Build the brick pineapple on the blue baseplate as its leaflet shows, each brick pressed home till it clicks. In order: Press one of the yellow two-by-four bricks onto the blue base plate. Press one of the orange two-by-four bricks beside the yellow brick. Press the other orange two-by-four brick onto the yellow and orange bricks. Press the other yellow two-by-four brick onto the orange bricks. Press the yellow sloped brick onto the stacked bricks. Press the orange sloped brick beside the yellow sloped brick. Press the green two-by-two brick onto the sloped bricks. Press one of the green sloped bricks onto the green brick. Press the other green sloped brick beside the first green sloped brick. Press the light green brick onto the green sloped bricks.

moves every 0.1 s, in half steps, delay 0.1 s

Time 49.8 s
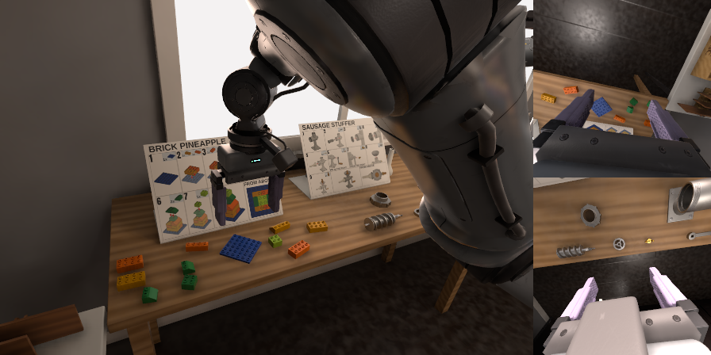C527 R658579474500600500589500546094e718494431 L498574359500600500411500454094e515492286

hold
R500498500 L500498500
R500490500e500490500 L500490500e500490500
R500482500e500480500 L500480500e500480500
R500474500e500472500 L500472500e500472500
R500466500e500466500 L500466500e500466500
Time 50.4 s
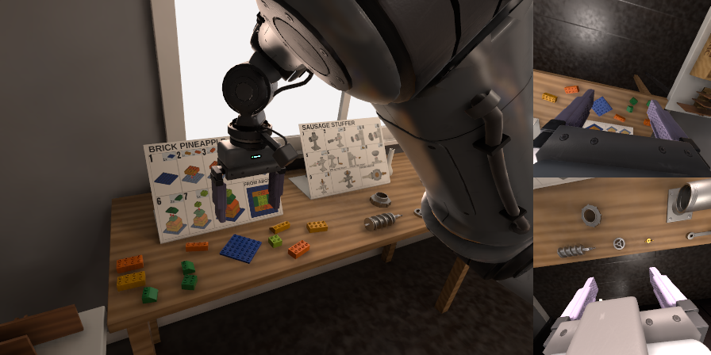C527 R658577474500600500589500545094e718492431 L498572359500600500411500454094e515490286

R500456500e500460500 L500458500e500460500
R500450500e499456498 L500452500e502456501
R500450500e499456496 L500450500e504454501
R500456500e499458498 L500456500e502458499
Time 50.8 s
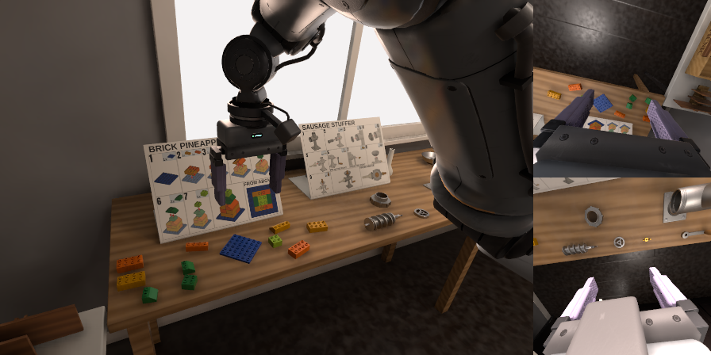C527 R658567474500600500589500545094e718483430 L498562359500600500411500454094e516481286

R500462500e500460500 L500460500e498460501
R500462500e500460500 L500462500e498460501
R500460500e500460500 L500460500e500460500
R500462500e500460500 L500462500e500460500
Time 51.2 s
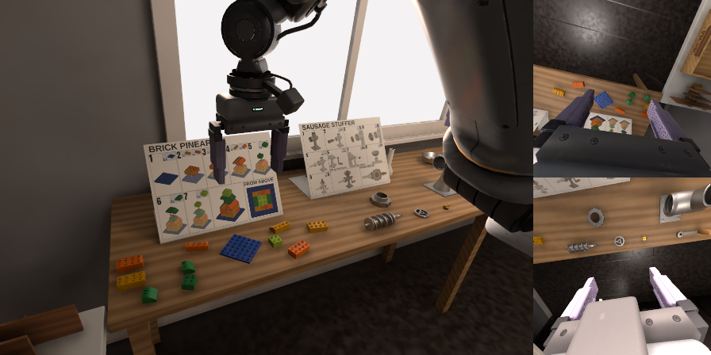C527 R658558474500600500589500545094e718474430 L498553359500600500411500454094e516472286

R500460500e500460500 L500460500e500460500
R500460500e500460500 L500462500e498460501
R500460500e500460500 L500460500e500460500
R500462500e500460500 L500460500e500460500
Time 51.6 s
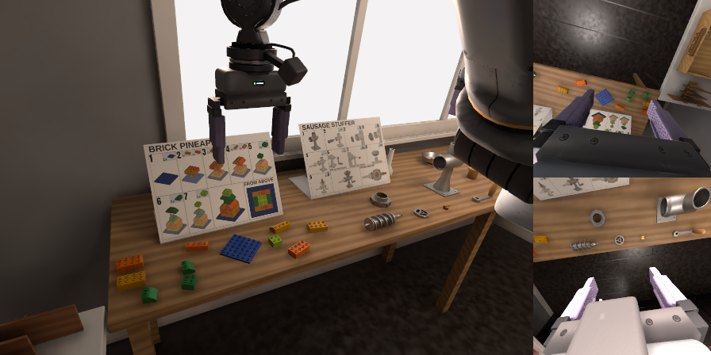C527 R658549474500600500589500545094e718465430 L498544359500600500411500454094e516463286

R500460500e500460500 L500458500e500460500
R500460500e500460500 L500460500e498460501
R500460500e500460500 L500460500e500460500
R500460500e500460500 L500460500e500460500
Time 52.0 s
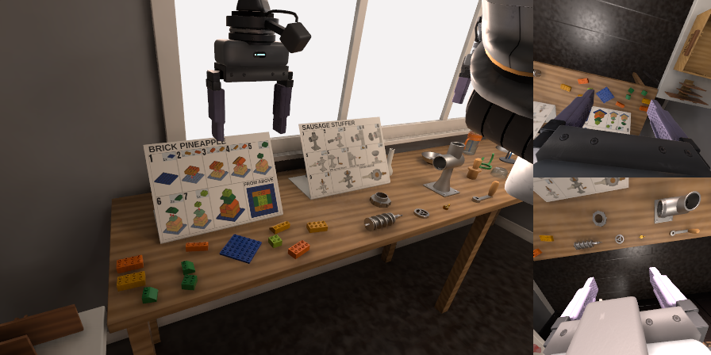C527 R658540474500600500589500545094e718456430 L498535359500600500411500454094e516454286

R500458500e500460500 L500460500e500458500
R500458500e500460500 L500460500e500458500
R500462500e500460500 L500462500e500460500
R500462500e500460500 L500460500e500460500
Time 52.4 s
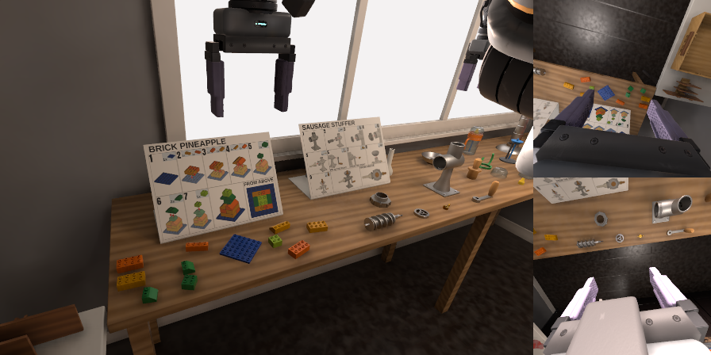C527 R658531474500600500589500545094e718447430 L498526359500600500411500454094e516445286

R500460500e500460500 L500460500e498460501
R500458500e500458500 L500458500e500460500
R500460500e500460500 L500460500e500460500
R500462500e500462500 L500462500e500460500
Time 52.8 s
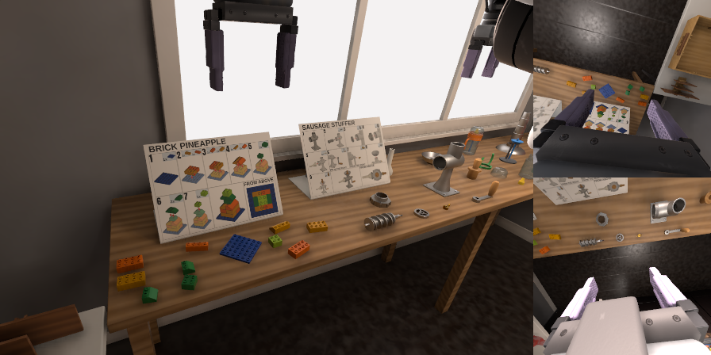C527 R658522474500600500589500545094e718437430 L498517359500600500411500454094e516436286

R500468500e501464502 L500468500e496464501
R500476500e501468504 L500476500e494468502
R500486500e501480504 L500486500e496480501
R500494500 L500494500
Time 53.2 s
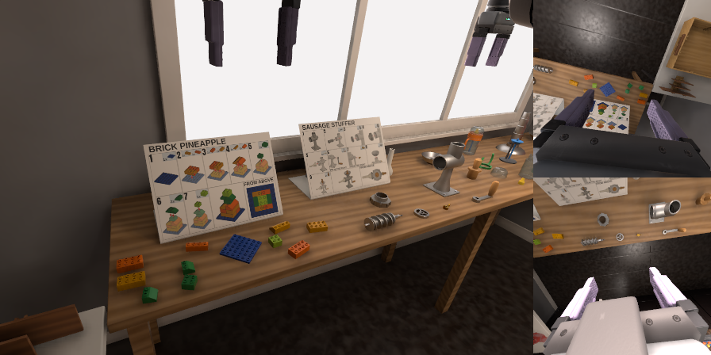C527 R658515474500600500589500546094e718429431 L498509359500600500411500455094e515428286

hold
hold
hold
hold
B500503496
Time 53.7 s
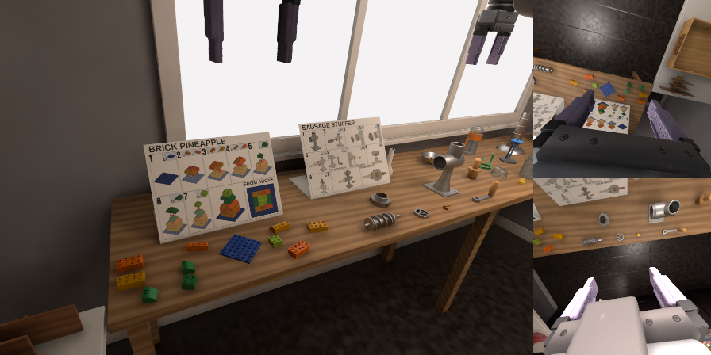C527 R658514474500600500589500545094e718429431 L498509359500600500411500454094e515427286

B502511484
B505522468
B507533453
B509540442
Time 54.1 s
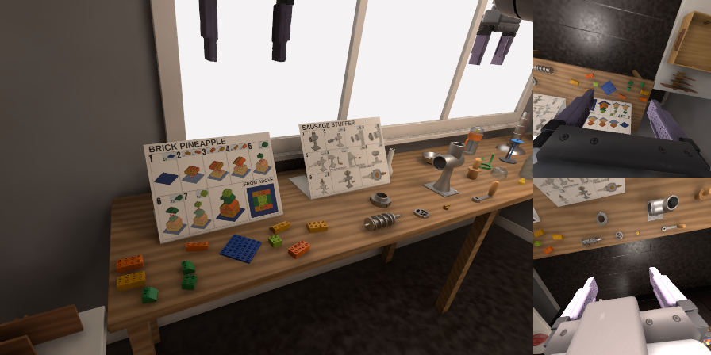C527 R660514471500600500591500541094e718429425 L495509364500600500409500459094e508427291

B510544436
B511545435
B510543438
B508538446
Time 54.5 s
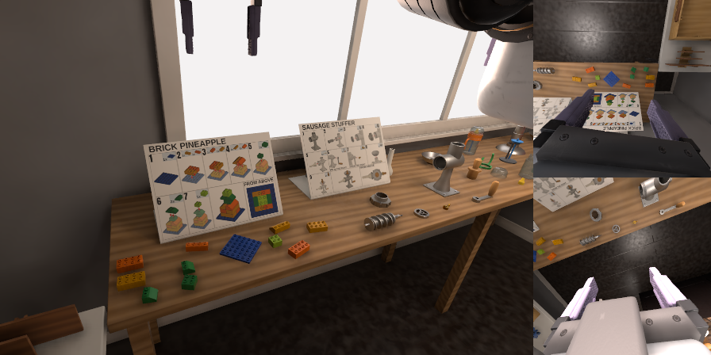C527 R666514458500600500597500523094e714429403 L483509385500600500403500477094e482427311

B506529457
B504518473
B502507489
hold
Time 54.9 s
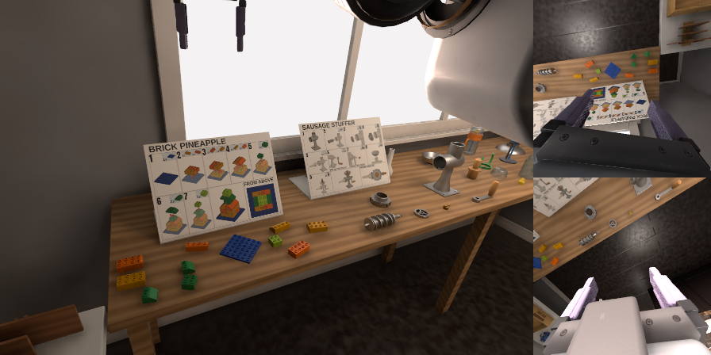C527 R668514449499600500600501510094e708429388 L477509402500600500400500490094e466427328

hold
hold
hold
hold
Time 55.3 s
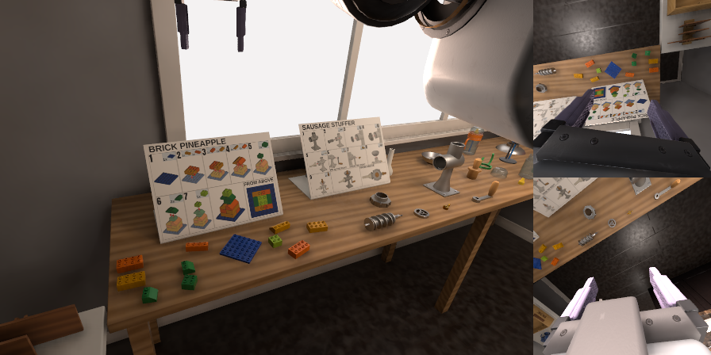C527 R668514449500600500600500509094e708429388 L477509402500600500400500491094e466427328

L493518498500498500486e503496498
L485540494e503496498
L474564490500496500500e487514500
L466582486500494500500e471534502
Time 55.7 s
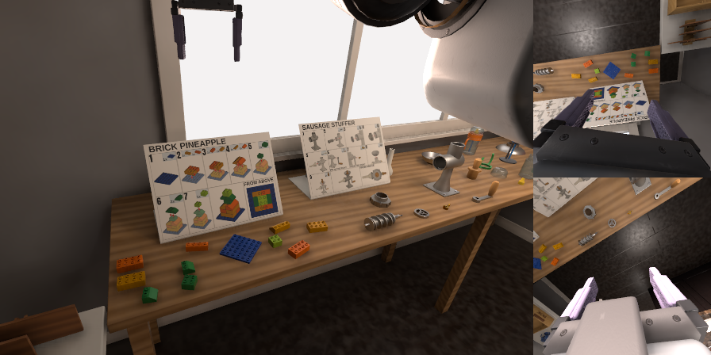C527 R668514449500600500600500509094e708429388 L475515401500600500401500489094e467426328

L462590484500494500500e467542503
L462592484e469542507
L462592487501496502500
L463590486501494502500
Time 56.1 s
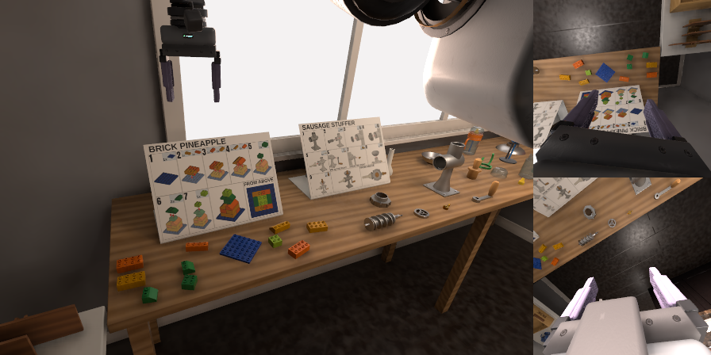C527 R668514449500600500600500509094e708429388 L466535398500600500401500486080e460435329

L462590484500494500500
L462590484500494500500
L463592486501494502500
L463592486501494502500
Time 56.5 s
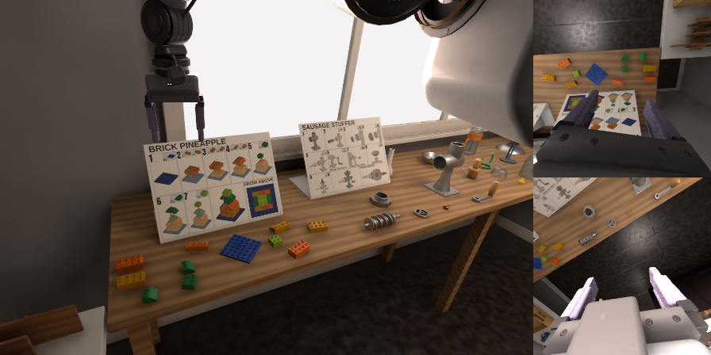C527 R668514449500600500600500509094e708429388 L458556394501600500402501481080e454445331

L462590484500494500500e483546517
L460590486500494500500e483548517
L463590486501494502500
L463590486501494502500
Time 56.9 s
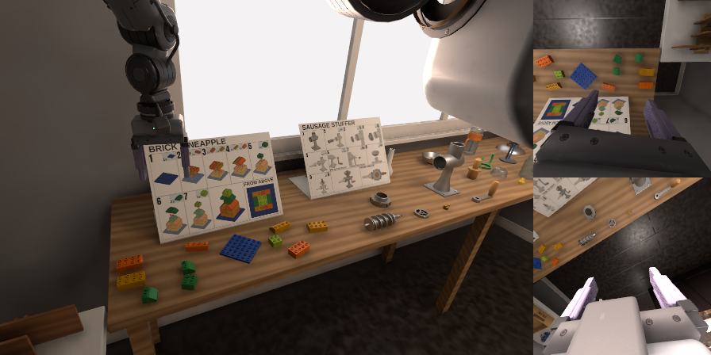C527 R668514449500600500600500509094e708429387 L449576391501600500403501476080e449457335

L463590486500494500500
L463590486498494501500
L463592486501494502500
L463592486501494502500
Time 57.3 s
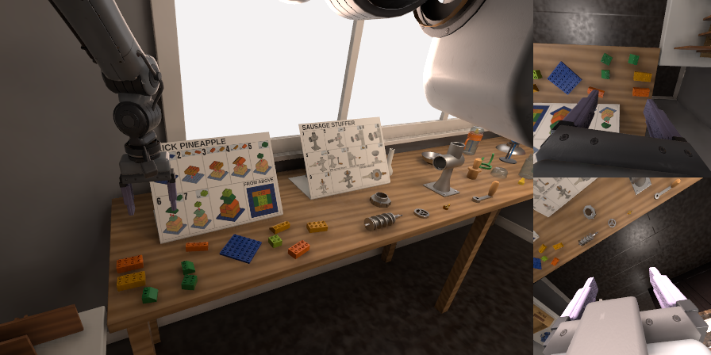C527 R668514449500600500600500509094e708428388 L441597388500600500404500472080e446472336

L460590486
L462590487500494500500
L463592486
L464588487501494502500
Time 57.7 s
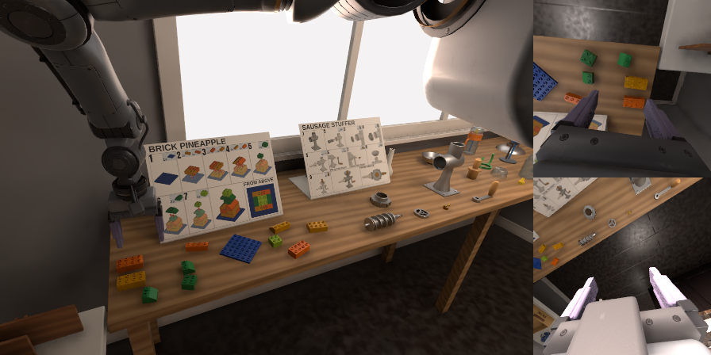C527 R668514449500600500600500509094e708428388 L432618385501600500405501468080e446491336

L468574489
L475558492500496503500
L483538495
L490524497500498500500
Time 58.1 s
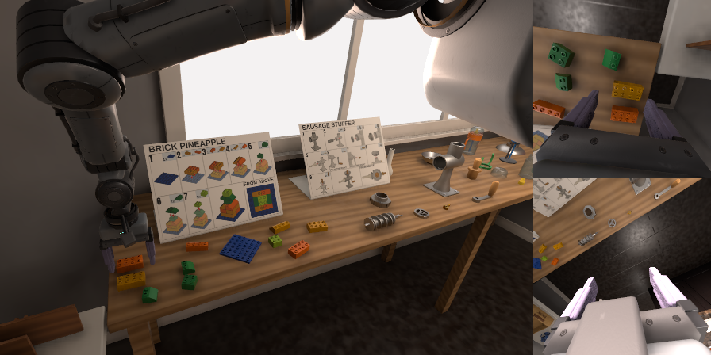C527 R668514449500600500600500509094e708428388 L426633382500600500406500465080e450508337

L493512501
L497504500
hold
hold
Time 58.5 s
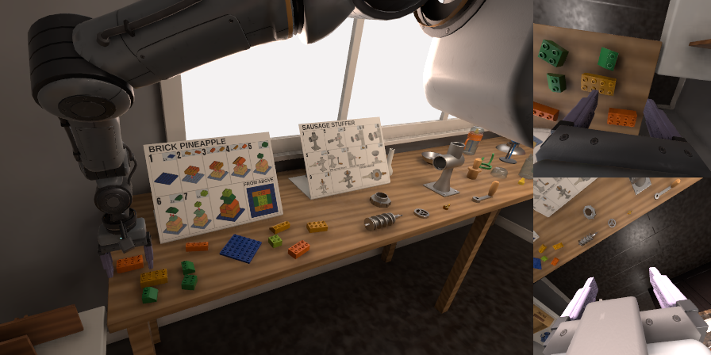C527 R668514449500600500600500509094e708428388 L425635382500600500407500464080e451512338

hold
L514504502
L528508503500502500500
L537510504
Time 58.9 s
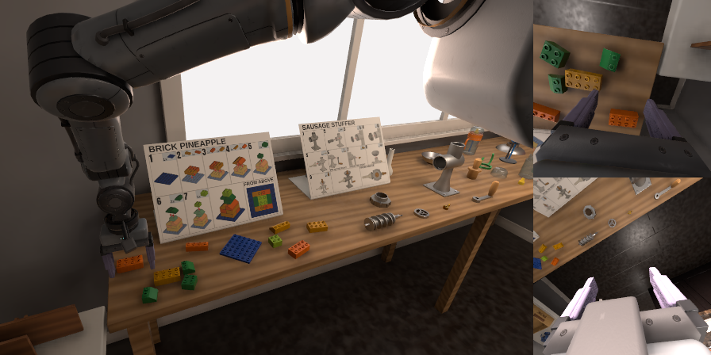C527 R668514449500600500600500509094e708428388 L427636382500600500407500464080e451512337

L535510505500502500500
L527506504
L516506500
L506512501
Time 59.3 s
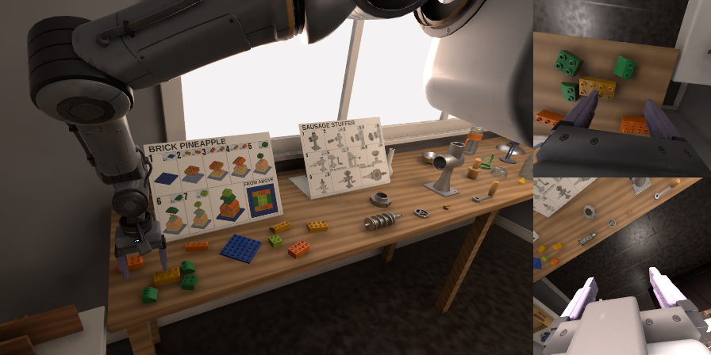C527 R668514449500600500600500509094e708428388 L434638383500600500406500466080e451513337

L503522500
L500528500
L500528500
L500528500
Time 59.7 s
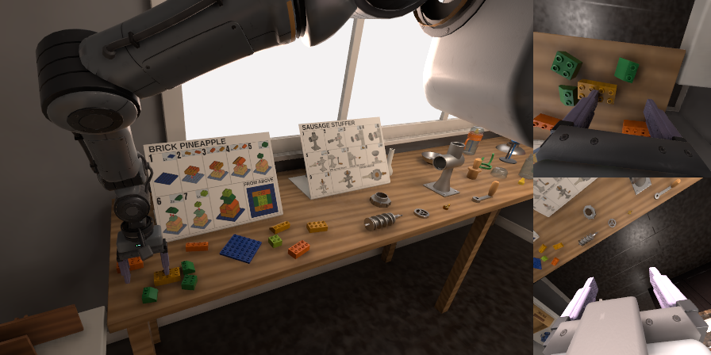C527 R668514449500600500600500509094e708428388 L434641383502600500406502466080e452516337

L502530499499500506500
hold
hold
hold
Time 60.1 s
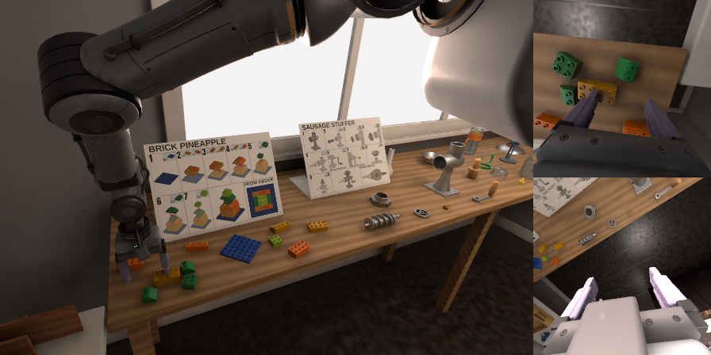C527 R668514449500600500600500509094e708428388 L434641383505600501406505467081e453517338

L502518499
L502508499
L502496499
L500484500
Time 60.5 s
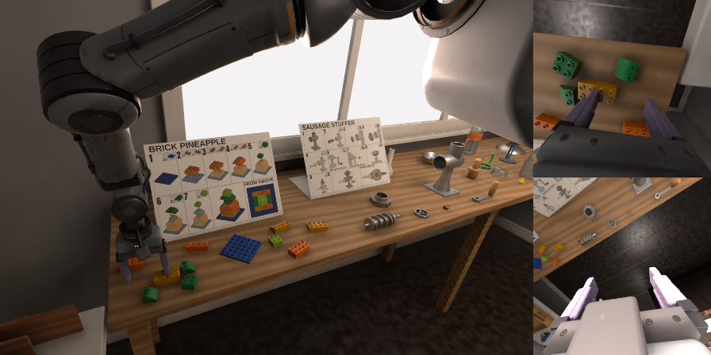C527 R668514449500600500600500509094e708429388 L434641383503600501406503466080e452516337

L497482500
L497486500
L500492500
hold
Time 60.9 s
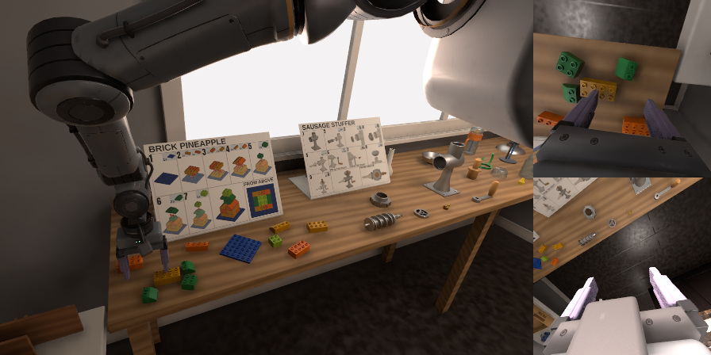C527 R668514449500600500600500509094e708429387 L434638383500600500406500466080e451513336

hold
L500500500
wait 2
L503500500500512500468
L507500502500528500500
L511500504500546500500
